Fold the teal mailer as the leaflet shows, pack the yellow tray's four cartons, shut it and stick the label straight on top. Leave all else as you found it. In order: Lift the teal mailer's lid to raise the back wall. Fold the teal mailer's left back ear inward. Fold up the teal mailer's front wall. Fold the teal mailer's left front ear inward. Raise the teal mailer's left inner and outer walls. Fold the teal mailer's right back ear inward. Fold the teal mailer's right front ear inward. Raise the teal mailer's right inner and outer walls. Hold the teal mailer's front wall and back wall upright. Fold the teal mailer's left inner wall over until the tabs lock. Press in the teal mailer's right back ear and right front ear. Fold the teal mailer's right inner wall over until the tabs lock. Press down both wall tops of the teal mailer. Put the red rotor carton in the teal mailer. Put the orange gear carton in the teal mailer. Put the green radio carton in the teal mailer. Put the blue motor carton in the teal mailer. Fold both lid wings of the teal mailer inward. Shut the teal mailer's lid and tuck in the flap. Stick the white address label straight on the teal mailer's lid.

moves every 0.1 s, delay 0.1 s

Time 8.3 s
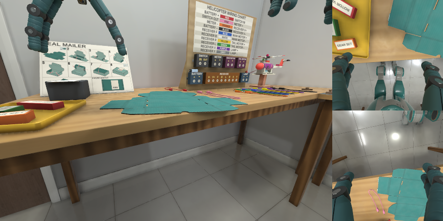C516 R565469316500600500405500469126t500425646i512574647m488574647e616418263 L456483319500600501595500530126t500575645i512426647m488426647e397436273 E482516

hold
R500498500 L500498500
R500493500e497488495 L500493500e500500501
R500487499e495478492 L500486500e501497502
R500481499501500500500e495473492 L500481500501500500500e501490501
R500477500e495472493 L500477499e502485499
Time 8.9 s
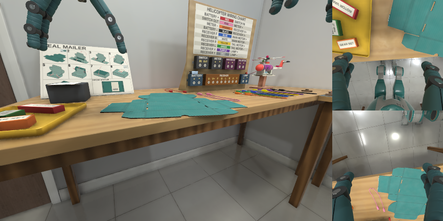C516 R565468315500600500405500469126t500425646i512574647m488574647e615417261 L456482318500600501595500530126t500575645i512426647m488426647e398439273 E482516

R500472500e494471493 L500471500e504482499
R500475499e496474494 L500475500e504483499
R500478500e498476495 L501478500e503482498
R500481500e499477497 L500481500e502482497
R500480500501500500500e499476496 L500479499501500501500e502481497
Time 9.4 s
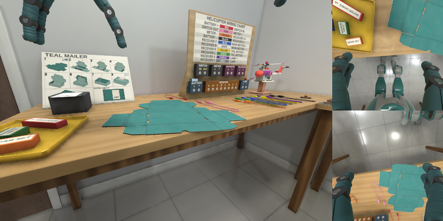C516 R565466314500600500405500469126t500425646i512574647m488574647e613414256 L457479317500600502595499530126t500575645i512426647m488426647e400441271 E482516

R500478499e499475495 L500478499e503480496
R501479499e499474496 L501479500e503479495
R501480500e498473496 L500479500e503478494
R500479500e498473496 L500479500e503477493
R500477499e497472495 L500478499e505477493
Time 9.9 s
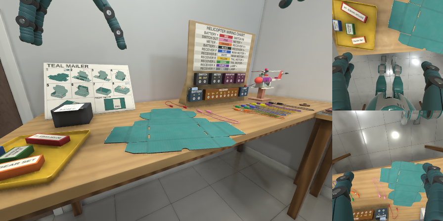C516 R566467312500600501405500469126t500425646i512574647m488574647e613413252 L457480315499600503595500530126t500575645i512426647m488426647e402443267 E482516

R500479499501500501500e496471494 L501479499501500500500e505477492
R500480500e495470493 L500480500e506477491
R500481500e493470494 L500481500e507478490
R500482500e490469494 L500483500e509480490
R500486501499500500500e486468494 L500487501499500500500e511482489
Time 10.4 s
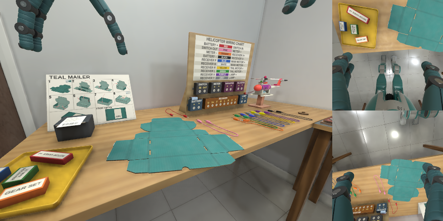C516 R567471310499600502405500469126t500425646i512574647m488574647e609410247 L458484313499600503595500530126t500575645i512426647m488426647e407444260 E482516

R500491502499500499500e483469496 L500493501498500499500e513485488
R499498503499500499500e484479499 L499500502e509494493
R499503503499500500500e490492502 L499505502499500499500
R500505502
L500497501
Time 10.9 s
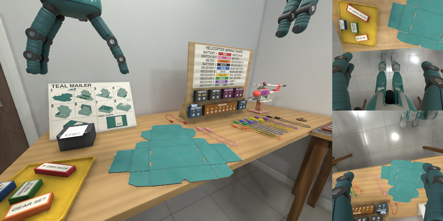C516 R566478311501600499405500469126t500425646i512574647m488574647e602409247 L458493314501600500595499530126t500575645i512426647m488426647e411450257 E482516

hold
R501498498500500500500
B500499500
B501496501
B501492502
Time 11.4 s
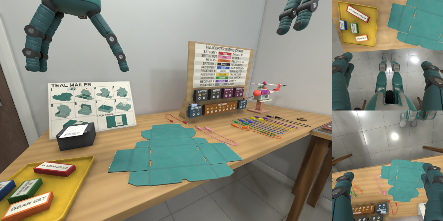C516 R566477311500600499405500469126t500425646i512574647m488574647e603409246 L458492314501600501595499530126t500575645i512426647m488426647e411449257 E482516

B502487504
B503483505
B504479506
B505475507
B505472509
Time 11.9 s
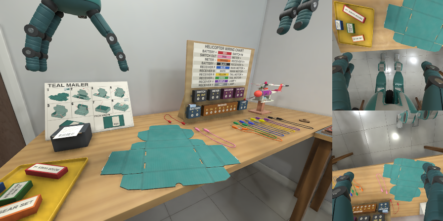C516 R566477311500600499405500469126t500425646i512574647m488574647e603409246 L458492314501600501595499530126t500575645i512426647m488426647e411449257 E482516

B505469509
B506467510
B507465510
B507464511
B507463511
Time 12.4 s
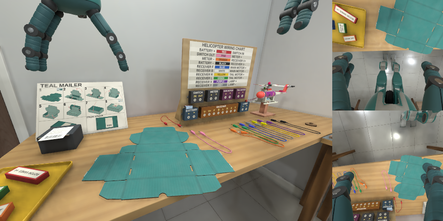C516 R566477311500600499405500469126t500425646i512574647m488574647e603409246 L458491314501600501595499530126t500575645i512426647m488426647e411449257 E482516

B507463511
B506463511
L500499500 B506464511
B506466510
B506467509
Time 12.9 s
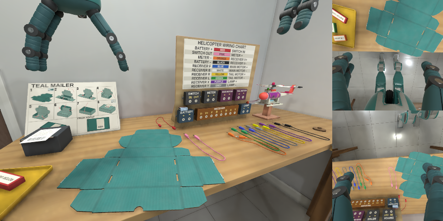C516 R566477311500600499405500469126t500425646i512574647m488574647e603409246 L458491314500600501595499530126t500575645i512426647m488426647e410449257 E482516

B506470509
B505473508
B504476507
B503480506
B503484505
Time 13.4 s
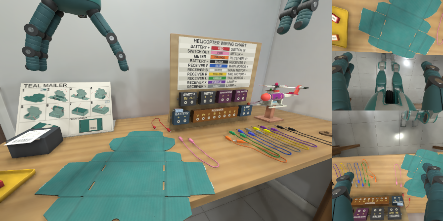C516 R566477311500600499405500469126t500425646i512574647m488574647e603409246 L458491314500600501595499530126t500575645i512426647m488426647e410449257 E482516

B502488503
B502493502
hold
hold
hold
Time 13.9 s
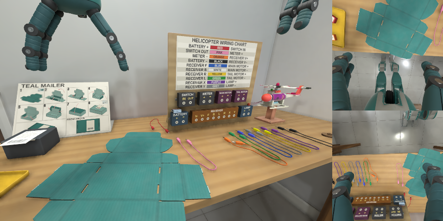C516 R566477311500600499405500469126t500425646i512574647m488574647e603409246 L458491314501600501595499530126t500575645i512426647m488426647e411449257 E482516

hold
hold
hold
hold
hold
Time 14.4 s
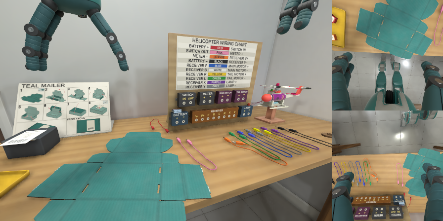C516 R566477311500600499405500469126t500425646i512574647m488574647e603409246 L458491314501600501595499530126t500575645i512426647m488426647e411449257 E482516

E506509
E522532
E543563
E559585
E561588
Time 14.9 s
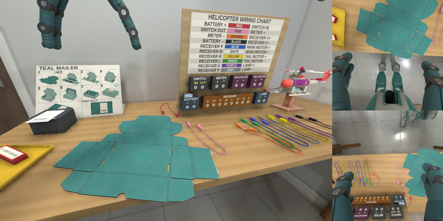C528 R578472301500600499401500483126t500425646i512574647m488574647e605403232 L471486320501600501599499516126t500575645i512426647m488426647e416444270 E491528

E547569
hold
hold
hold
hold
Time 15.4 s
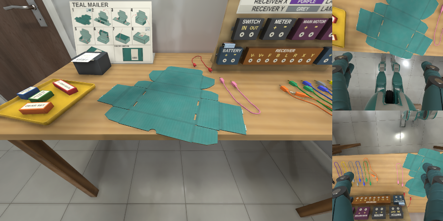C542 R589467290500600499400500499126t500425646i512574647m488574647e604398218 L486481325501600501600499500126t500575645i512426647m488426647e424438286 E500542

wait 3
Lt500502499i500498499m500498499
Lt500509495i500491496m500491496
Lt500518488i500481489m500481489
Lt500524483i500476485m500476485
Lt500520484i500479485m500479485
Li500487490m500487490
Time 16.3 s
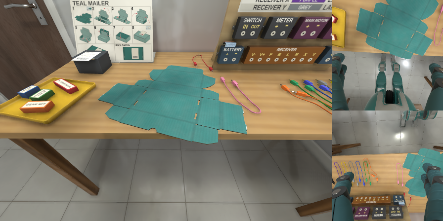C542 R589467290500600499400500499126t500425646i512574647m488574647e604398218 L487481326501600501600499500126t500591636i512411638m488411638e424438286 E500542

Lt500504495
hold
hold
Rt500498499i500502499m500502499
Rt500491495i500509496m500509496
Rt500482488i500519489m500519489
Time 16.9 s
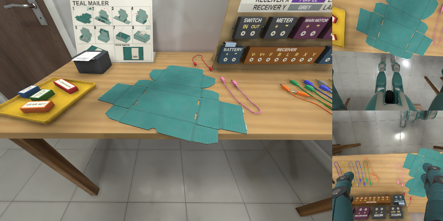C542 R589467290500600499400500499126t500424645i512574646m488574646e604398218 L487481326501600501600499500126t500601626i512398629m488398629e424438286 E500542

Rt500477483i500525484m500525484
Rt500481484i500521485m500521485
hold
hold
Rt500498498
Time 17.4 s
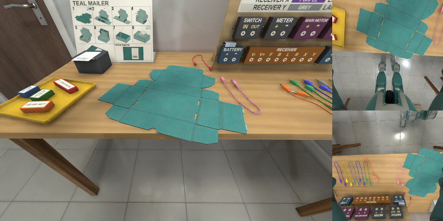C542 R589467290500600499400500499126t500400626i512601630m488601630e604398218 L487481326501600501600499500126t500601626i512398629m488398629e424438286 E500542

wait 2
R499501501501500502500
R498503503502500504500
R496505506504499507500e507505498
R494507508506499510500e510507497
R492508511508499513500e514510495
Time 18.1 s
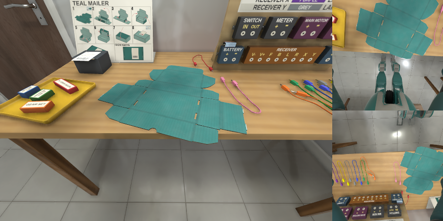C542 R587468292492600504400492498126t500399626i512601630m488601630e608400217 L487481326501600501600499500126t500601626i512398629m488398629e424438286 E500542

R490507513509499515500e517513495
R489507515511500517500e520516495
R487506519513501520500e522519494
R486504522515502522500e524523494
R487503524516504523500e525527496
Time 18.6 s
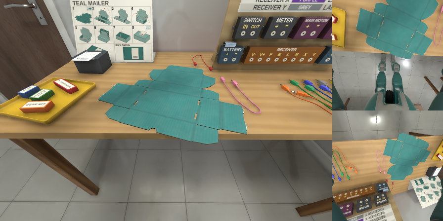C542 R581471300465591521406465494126t500399626i512601630m488601630e616407214 L487480325501600501600499500126t500601626i512398629m488398629e424438286 E500542

R488500527517506523500e525530496
R490499528517508523500e524533498
R493499529516510524500e524538500
R497499531516513524500e522540502
R500503532514516523500e520543504
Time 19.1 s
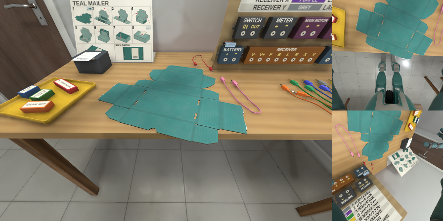C542 R574471317435553554432428489126t500399626i512601630m488601630e631428214 L487481325501600501600499500126t500601626i512398629m488398629e424438286 E500542

R502509531511518521500e518545507
R503516530507519520500e514547511
R502521528504520518500e511548513
R501531524499521516500e506549515 Le500498499
R496539519495520513500e502547518
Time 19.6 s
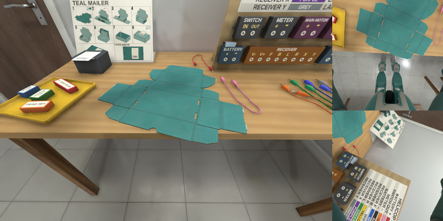C542 R576478333446521581460408496126t500399626i512601630m488601630e638454220 L487480325501600501600499500126t500601626i512398629m488398629e424438286 E500542

R493545514491518508500e498542520
R492544511490517503500e495537520
R493543507488515498500e493531520
R493541505488512493500e491526523
R489539507488508487500e488526527
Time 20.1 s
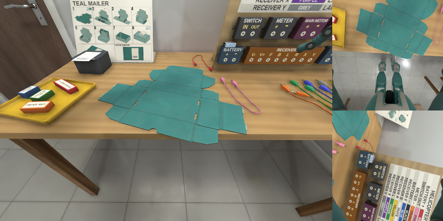C542 R573502340471533590469408524126t500399626i512601630m488601630e635473231 L487481325501600501600499500126t500601626i512398629m488398629e424438286 E500542

R482534510489504483500e483527532
R475529511491499482500e479527534
R470528508491496482500e476526535
R468524506491494481500e474521534
R467518503492492481500e473515532
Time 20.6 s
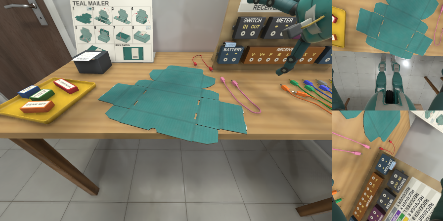C542 R560519344486555582443428539126t500399626i512601630m488601630e624487249 L487481326501600501600499500126t500601626i512398629m488398629e424438286 E500542

R467516499492491482500e473512529
R469516496491491483500e474510526
R473511496492491485500e477506522
R476508495493491487500e479505519
R480507494495492489500e482504515
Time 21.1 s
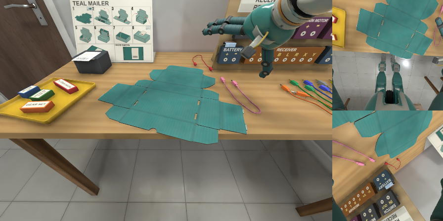C542 R544528342493570571418456536126t500399626i512601630m488601630e610492262 L487481325501600501600499500126t500601626i512398629m488398629e424438286 E500542

R483504495496494491500e486502512
R488502497497496494500e489500509
R493502498498497496500e494500505
hold
hold
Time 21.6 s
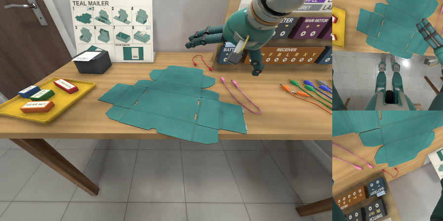C542 R538530340496575566409469529126t500399626i512601630m488601630e605492267 L487481326501600501600499500126t500601626i512398629m488398629e424438286 E500542

R500503500t500501501i500498501m500498501 L496512508497485495500t500499501i500502501m500502501
R500507500t500510509i500489507m500489507 L491524516495470489500t500490509i500511507m500511507
R500509500t500512510i500487508m500487508 L488528520493463487500t500488510i500513508m500513508
R500507500t500511510i500487508m500487508 L489524519492463488500t500488510i500513508m500513508
R500508500t500511509i500490507m500490507 L490521519491464489500t500489508i500511507m500511507
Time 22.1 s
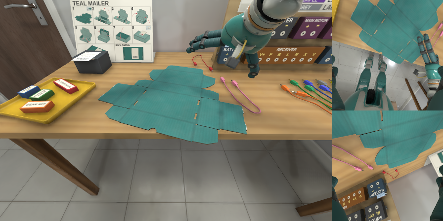C542 R538532340496575566410469530126t500408634i512591636m488591636e605494266 L483490332517599496589487543126t500593634i512408635m488408635e417447286 E500542

R500509500t500511508i500488508m500488508 L491520518490465490500t500490507i500512508m500512508
R500508500t500503501i500498501m500498501 L490519518490464490500t500489507i500511507m500511507
R500508500t500511505i500492504m500492504 L490519518489464491500t500490506i500511506m500511506
R500508500t500503502i500497502m500497502 L490517517488465491500t500491504i500511504m500511504
R500508500t500502501 L490517517487465491500t500492502i500511502m500511502
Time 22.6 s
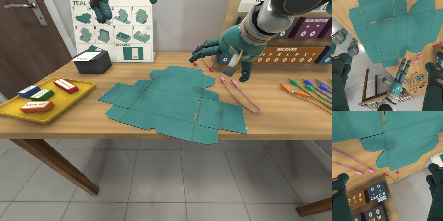C542 R538537340496575566410469530126t500420642i512580643m488580643e605496265 L478501342538592496540488591126t500578644i512424645m488424645e411456285 E500542

R500508500t500501501i500497502m500497502 L490517518486465492500t500493501i500511501m500511501
R500508499t500506502i500494502m500494502 L491518517485465492500i500513500m500513500
R500508500t500520507i500484505m500484505 L491521517485465492500t500495500i500505500m500505500
R500508500t500502501i500498501m500498501 L490525517485465492500t500490500i500505500m500505500
R500508500t500496499i500504499m500504499 L491530517484466492500t500493501i500503500m500503500
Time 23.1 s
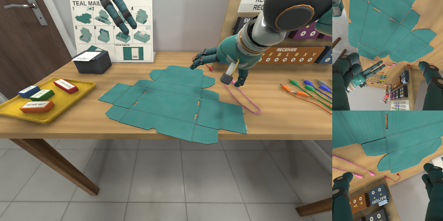C542 R538541340496575566410469530126t500427645i512573646m488573646e604498264 L474510351552585501481511598112t500569645i512440647m488440647e409463284 E500542

R500508500i500508498m500508498 L492534516483466492500t500487503i500513501m500513501
R501508500 L492540516483466493500t500498500i500501500m500501500
R500508500 L491545516483466493500t500499499i500499500m500499500
R500508500 L491551516483467492500t500502498
R500507500 L492552516484469493500
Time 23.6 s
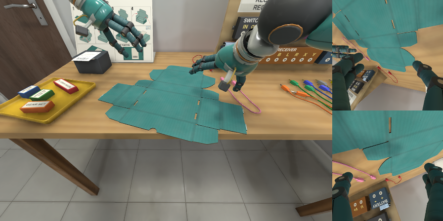C542 R538546340496575566410469530126t500423644i512577646m488577646e604500263 L468532361561578513429547552098t500559646i512444647m488444647e411478283 E500542

R500504500 L495533510491481496500
L499511503497493499500
hold
hold
R500511497 L499510498
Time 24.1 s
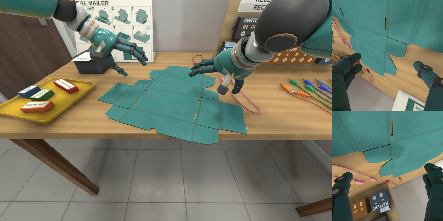C542 R538547340496575566410469530126t500423644i512577646m488577646e603501263 L467544364562577518422556528100t500559645i512443647m488443647e414482283 E500542

R499521495 L498520497501500500500
R499521495 L499521496
R499514497 L499513498
R500507499 L499506499
R500505499499500501500
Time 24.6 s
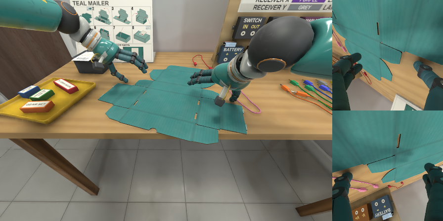C542 R537554339496574567410469529126t500423644i512577646m488577646e602505261 L466551363561576519422555529098t500558645i512443647m488443647e415486282 E500542

L500505499
hold
R500504499 L500504498
R498503496499499502500 L499503492t500503500
R497502492500498502500 L496503485499498499500t500504500
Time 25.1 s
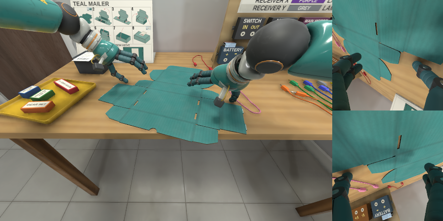C542 R537554339497575566409470529126t500423644i512577646m488577646e602505261 L466551363561577520422555529097t500557646i512443647m488443647e415486282 E500542

R495502490500496502500 L492502477498495499500
R495502490500494502500 L489502471498493500500t500506500
R494502491499492502500 L489503470499492500500t500506499
R495502491499492502500 L489503469499491499500t500506499
R494502491500492502500 L490504469498491499500t500506499
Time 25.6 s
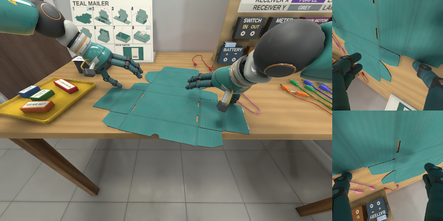C542 R535554334489575565406470519126t500422644i512577646m488577646e606503259 L462551351558577527419554521098t500558646i512443647m488443647e392482271 E500542

R495502491500492502500 L491504468498492499500
R495502491499493502500 L492504468498492499500t500506499
R495502490499492502500t500502501 L493505467498492500500
R496502491499492502500 L494505468498492500500t500506499
R496502492500493502500t500503501 L495504470498492499500
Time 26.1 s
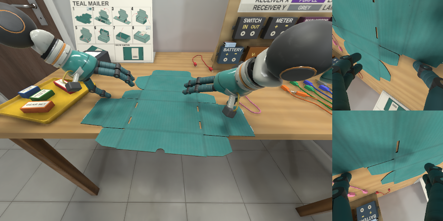C542 R532554330480575563405470506126t500421644i512577646m488577646e609502257 L458551337554577535417555510098t500558646i512443647m488443647e382475265 E500542

R496502493500494501500 L496504475498494499500t500506499
R497502494499496501500 L497504480498495499500t500506499
R498502497499498502500t500504502 L498504488
hold
R499502499
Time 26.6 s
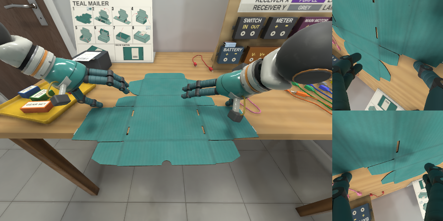C542 R531554327474575561405470497126t500422644i512577646m488577646e611500256 L456551327551576539417555501099t500559645i512443647m488443647e377471260 E500542

hold
R498500498499500501500 L499503499499500499500t500498500i500504500m500504500
R493491491497500500500 L500493506500500496500t500488500i500511500m500512500
R488482483496500498500t500503501 L502482515501500492500i500512500
R483483472495499495500t500499500 L502482523503501488500t500490500i500512500m500512500e499509497
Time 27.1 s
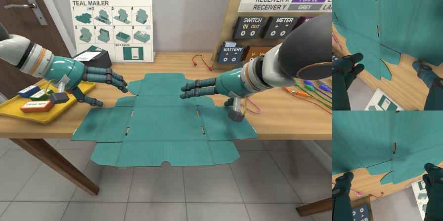C542 R528550323475577559404471498126t500425645i512576646m488576646e610498258 L457547329555573540420560502083t500551645i512451647m488451647e377470259 E500542

R479493461493499492500t500498499e485499515 L499493525504501484500t500494500i500512500m500512500e499533490
R476500457491499492500 L497500526504501482500t500496500i500512500m500512500
R476502458491499492500 L496499527505502482500t500495500i500512500m500512500
R476509457492499491500 L498502527506502482500t500493500i500512500m500512500
R477513458492499491500t500499500 L498504529506501482500t500491500i500512500m500512500
